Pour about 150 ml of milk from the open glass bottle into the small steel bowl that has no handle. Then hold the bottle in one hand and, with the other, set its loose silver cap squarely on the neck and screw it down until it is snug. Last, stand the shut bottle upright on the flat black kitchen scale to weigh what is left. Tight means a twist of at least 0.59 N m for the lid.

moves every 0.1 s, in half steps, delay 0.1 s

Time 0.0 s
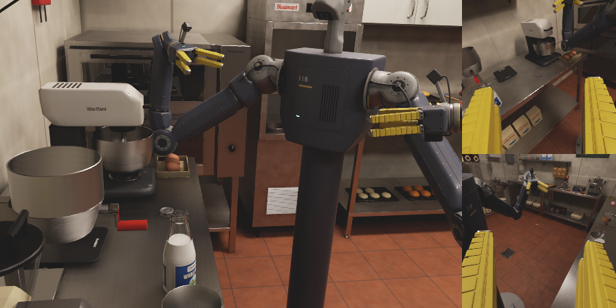C520 R482553606568516428427506432110e441630642 L585567498413521545547509588110e661633496

hold
R503488494508498503500
R508470485519496509500
R515452475528500513500
R521442467532506514500
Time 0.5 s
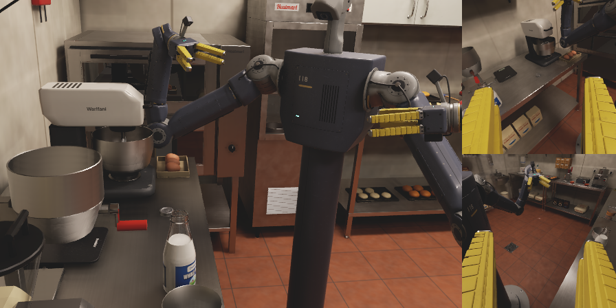C520 R483548603567529432427510432110e433616643 L585567498413522545547509588110e661633496

R525438459532514512500
R528442453529522511500e451346523
R528450453522528510500e465358539
R525460456515528508500e480374540
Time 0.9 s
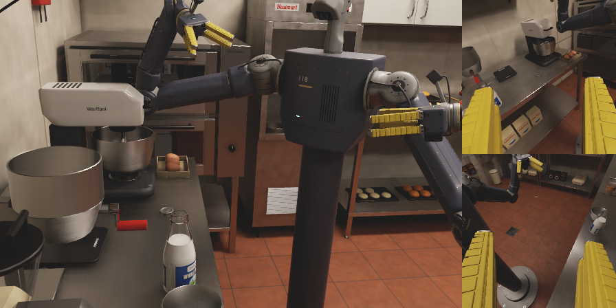C520 R489536593555550432418516446110e423584649 L585567498413522545548509588110e661633496

R522468456511528506500e488392511
R524472446508530509500
R529474439507532510500
R533478427504532513500
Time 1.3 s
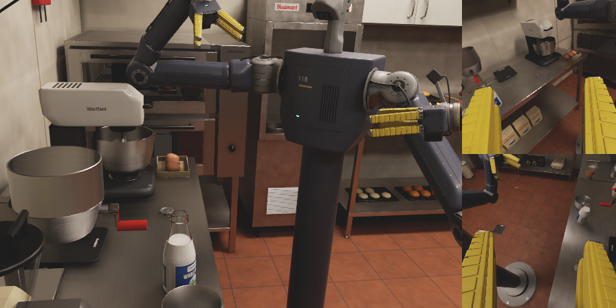C520 R494530583536559427407514466110e421562645 L585567498413522545548509588110e661633496

R535484414500532518500
R538492401497528524500
R538498393494524527500
R535508390493514528500
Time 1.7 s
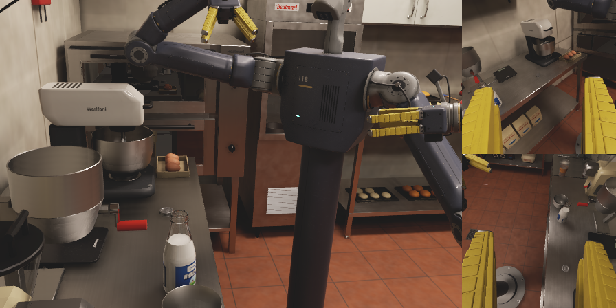C520 R501528563511563423401499485110e425540626 L585567498413522545548509588110e661633496

R534514388490506531500
R531520388488498532500
R531524388488492532500
R528528388488486532500e530502419
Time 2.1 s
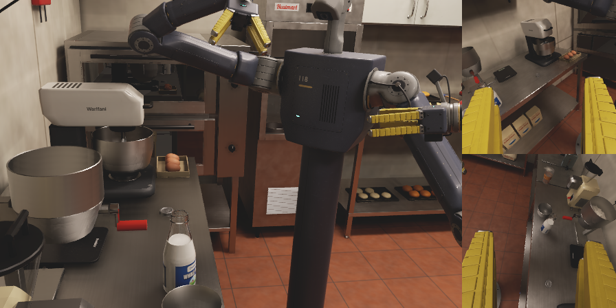C520 R507532540497559419404477487110e433531609 L585567498413522545548509588110e661633496

R528530388488482532500
R527534389488480532500
R525536391490478531500
R525536394490474531500
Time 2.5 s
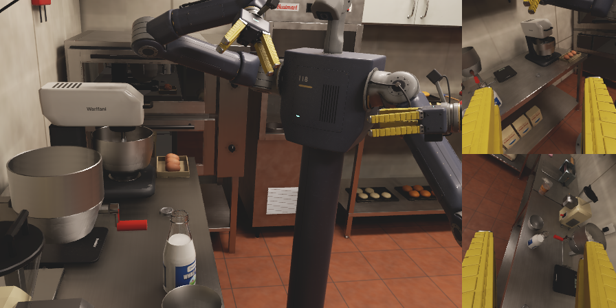C520 R513540515496552415416452475110e438534595 L585567498413522545547509588110e661633496

R522538394490472531500
R522538396489470529500
R522540399490470528500
R521540400490470525500
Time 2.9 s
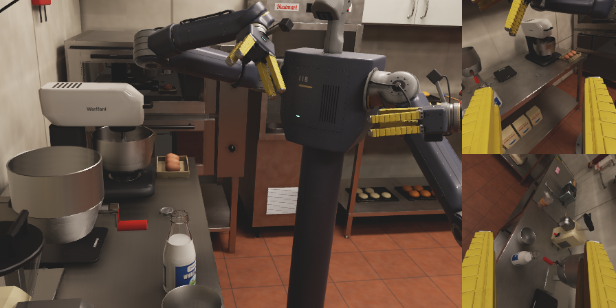C520 R516547496502547412431437464110e441543585 L585567498413522545547509588110e661633496

R521540400490468525500
R519542402489468524500
R519542405488466522500
R519544405486466521500
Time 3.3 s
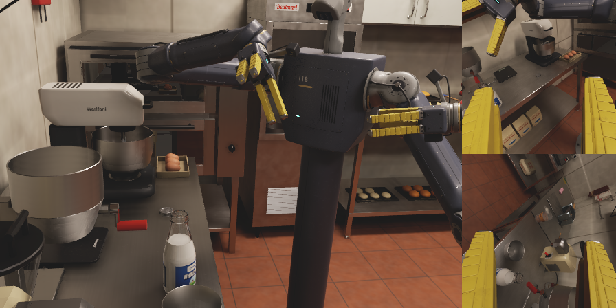C520 R520555476514543411453424456110e445554577 L585567498413522545547509588110e661633496

R516546405486464518500
R516548407484464512500
R512546411480464507500
R511544423477466499500
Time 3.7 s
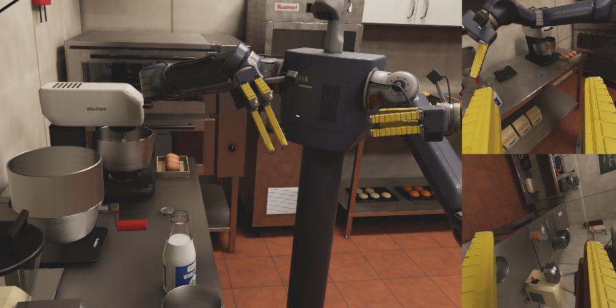C520 R523565457532536413472415455110e449567571 L585567498413522545547509588110e661633496

R506540438475470487500e522596486
R502534455474476477500e519602494
R497528470476482470500e515594502
R495518483478488466500
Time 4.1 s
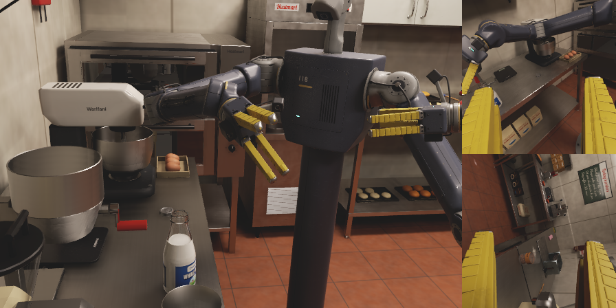C520 R523572446552514416466413465110e453584570 L585567498413521545547509588110e661633496

R493516490479492465500
R493512495482496462500
R494508500484498461500
R493508504486500461500
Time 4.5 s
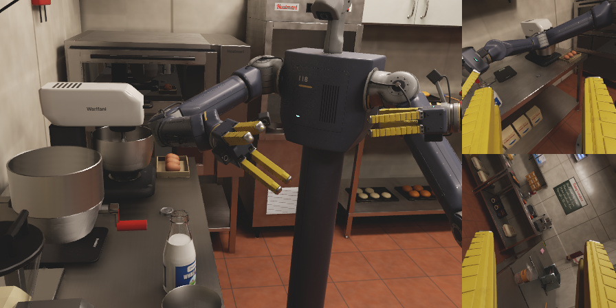C520 R521574445555492417448419472110e457602572 L585567498413521545547509588110e661633496

R491506502488502460500
R493504504491504460500
R494504503492504459500e562588506
R494504503494506460500e559574506
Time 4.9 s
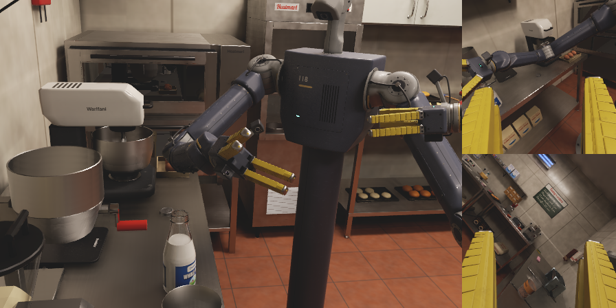C520 R520575446549472417426436478110e468621573 L585567498413521545547509588110e661633496

R496506501496508460500e556564506
R496504498499510460500e544546504
R497504497501512459500e523522501
R499502496503512462500e499496499
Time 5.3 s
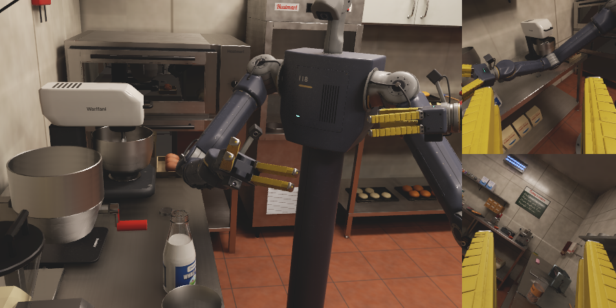C520 R519577446533460415410460484110e476630574 L585567498413521545548509588110e661633496

R497504494505514463500e492488494
R496510493507516464500e502492493
R499512493507516464500
R496514496509518465500
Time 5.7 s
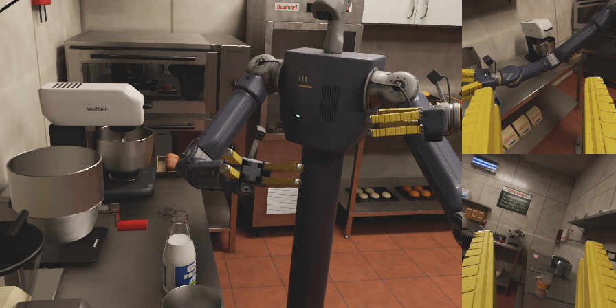C520 R518578445513457410401486493110e477629573 L585567498413521545548509588110e661633496

R494520497513520467500
R493524501514522468500
R491526502514524471500
R488532508516526472500
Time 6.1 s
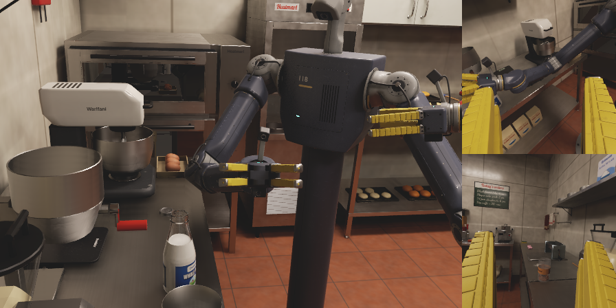C520 R517583444490466407401509508110e486634571 L585567498413521545548509588110e661633496

R487536512518528475500
R485544519518528478500
R480548523518530481500
R476554530519534485500e559532506
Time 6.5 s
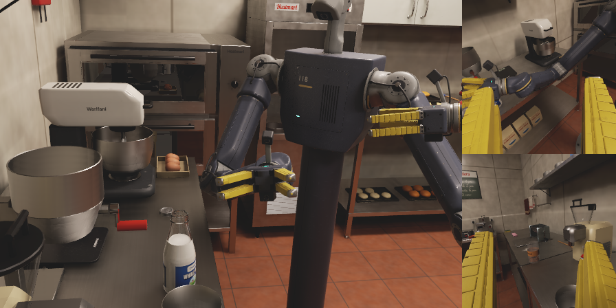C520 R512593449464483408408523532110e498642572 L585567498413521545548509588110e661633496

R476556536520534490500e556528508
R472562541520534493500e559532514
R469568547521536497500e561534520
R468570551521536500500
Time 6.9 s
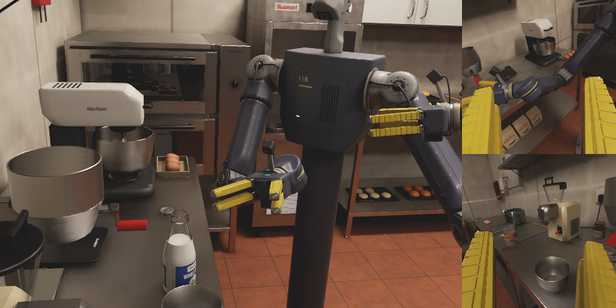C520 R508605456445497416418520553110e509648575 L585567498413521545547509588110e661633496

R466570555521536502500
R464572559521536505500
R464572562521534508500
R469564555519530509500
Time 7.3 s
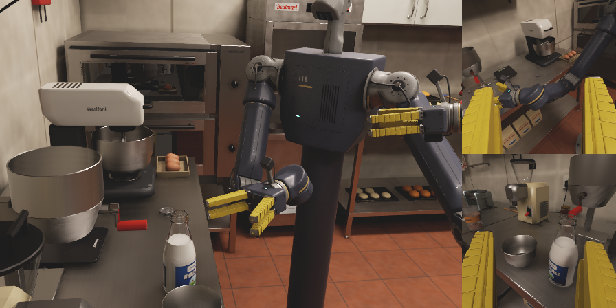C520 R501620468427507432433508574110e518655581 L585567498413521545547509588110e661633496

R472552544514524509500
R483532526508514506500
R492514512
hold
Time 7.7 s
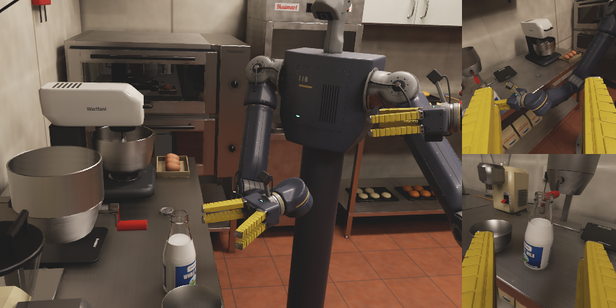C520 R497627475419508441441500581110e521658585 L585567498413521545547509588110e661633496

R500500500500502500500
hold
R499500499500500500482
R485514489
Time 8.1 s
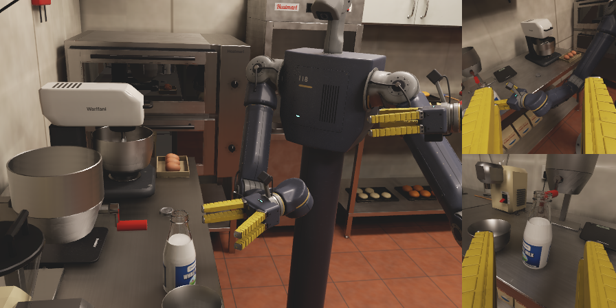C520 R497627475419508442442500581110e521658585 L585567498413521545547509588110e661633496

R463532474
R444548462
R436554456
R436546456
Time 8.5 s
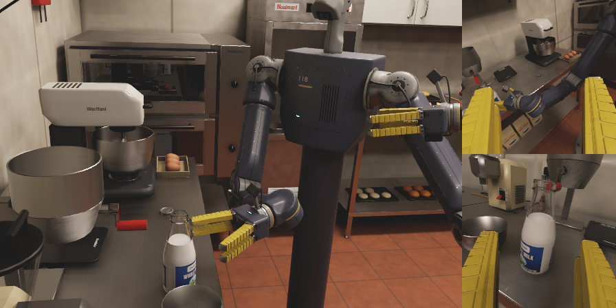C520 R487636468419507442442500581092e515655582 L585567498413521545547509588110e661633496

R437534457
R444520462
R451514466
R470508479
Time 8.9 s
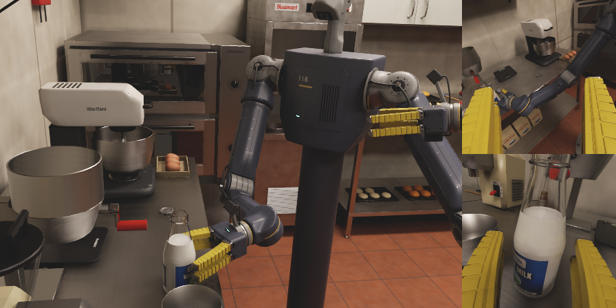C520 R475641460419507442442500581092e508650578 L585567498413522545547509588110e661633496

R488504489
hold
R500500500500500500460
R501498501500500500460
R501500501500500500460
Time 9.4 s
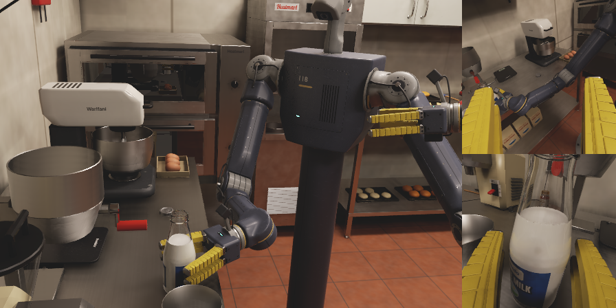C520 R473642458419507442442500581092e507650577 L585567498413521545547509588110e661633496

hold
hold
R500500500500500500460
R500500500500500500460
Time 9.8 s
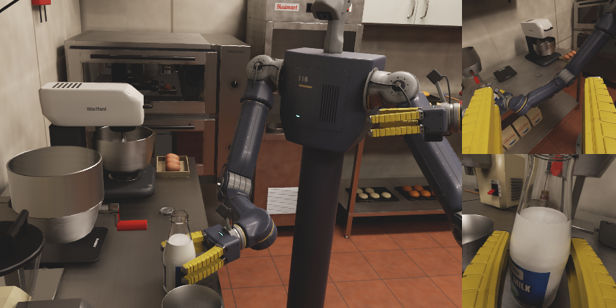C520 R473642459419507442442500581070e507650577 L585567498413521545547509588110e661633496

R500500500500500500490
R500500500500500500490
R500500500500500500490
hold
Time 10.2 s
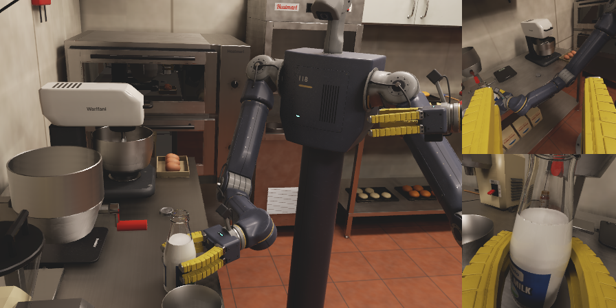C520 R473642458419507442442500581065e507650577 L585567498413521545547509588110e661633496

hold
hold
hold
R497480508
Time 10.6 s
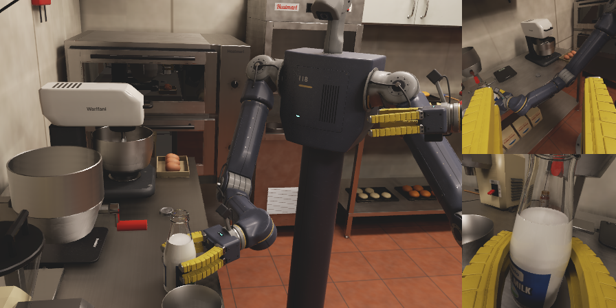C520 R473642458419507442442500581065e507650577 L585567498413521545547509588110e661633496

R494462514501500501500
R488458514510498505500
R490470509519498509500
R490484504526500514500
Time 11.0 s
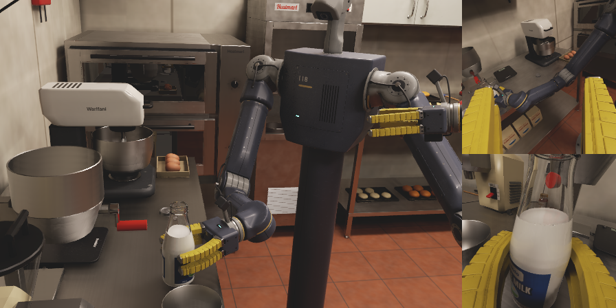C520 R471636461419509442441492580065e504650579 L585567498413521545547509588110e661633496

R493492501529502514500e485486487
R494498497532502514500
R493498495530502516500
R496500496530502516500
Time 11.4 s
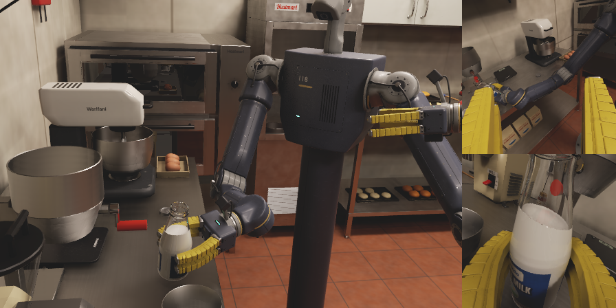C520 R470636461418512445444471577065e502647576 L585567498413521545547509588110e661633496

R497500494532502514500
R498500491533502516500
R498498491532502517500
R496498490530502516500
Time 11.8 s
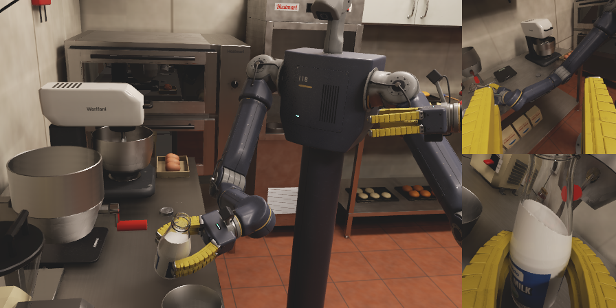C520 R469636459415514449450447569065e502643572 L585567498413521545547509588110e661633496

R498498489529502514500
R498496486523502514500
R499494487519502512500
R499494484514504509500
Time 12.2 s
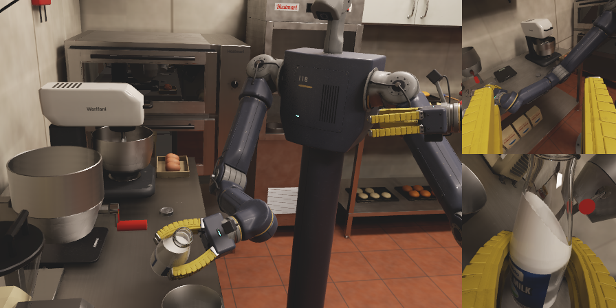C520 R468636457413514453458430558065e502639568 L585567498413521545547509588110e661633496

R499490484508504506500
R502492490504502504500
hold
hold
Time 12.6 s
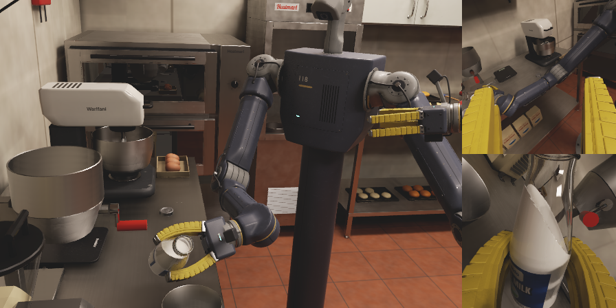C520 R468635454411512456462425554065e504637565 L585567498413521545547509588110e661633496

R500498500
hold
R500498500503500500500
R500498500507500502500
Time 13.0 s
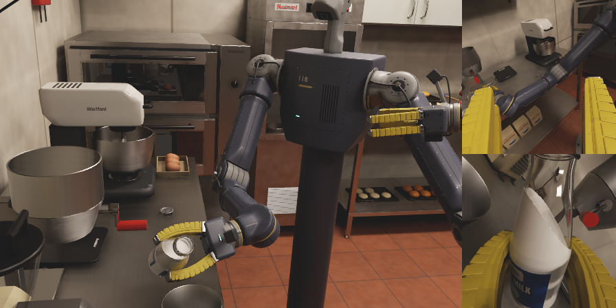C520 R468636454411513456462425554065e504636565 L585567498413521545547509588110e661633496

R500500500510500505500
R501502499514500506500
R500504497519500509500
R500506497524500511500
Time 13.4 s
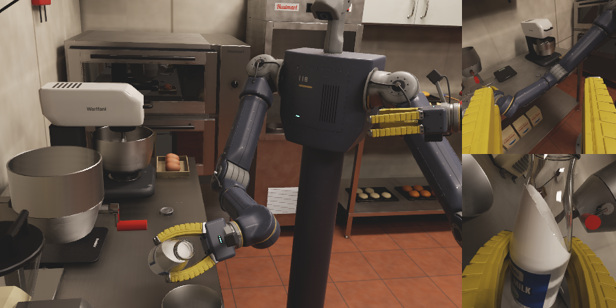C520 R468636454411512457466419548065e504635564 L585567498413521545547509588110e661633496

R500510497526500511500
R503508497528500513500 L500498503501500499460
R503502497528500513500 L500488518508498490460
R503496497526500511500 L501478537512498481460
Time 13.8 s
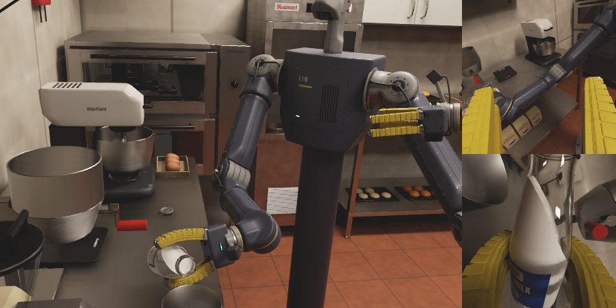C520 R468638453409512459474409531065e504633562 L585567498413522545547507588110e661632495

R503490497522500510500 L502468550518498473460
R503488497518500508500 L499464555520496468469
R501488499513500505500 L496464558521496467500e474440453
R500490500508500503500 L493466558521496467500e464440454
